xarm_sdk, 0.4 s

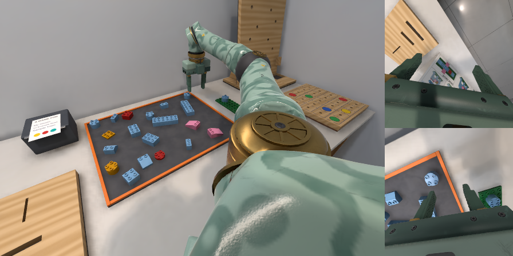R 392 -746 65, -1 -1 -100, -73 -68 1, 58. L 511 110 236, 1 0 -100, 0 100 0, 110. Base. Head -73 39. Camera 207 -82 389, 23 -74 -64, -96 -29 0
right.set_servo_cartesian([392.1, -745.5, 64.7, 179.4, -0.1, -47.0])
right.set_gripper_position(451)
left.set_servo_cartesian([510.6, 110.0, 236.0, -179.8, 0.4, -179.9])
left.set_gripper_position(850)
base.move(0.0, 0.0, 0.0)
head.move(-72.9, 39.4)

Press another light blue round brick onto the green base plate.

right.set_servo_cartesian([432.1, -740.2, 46.2, 179.4, 0.0, -49.1])
left.set_servo_cartesian([510.6, 110.2, 236.0, -179.8, 0.3, -179.9])
base.move(-0.1, -0.1, 0.0)
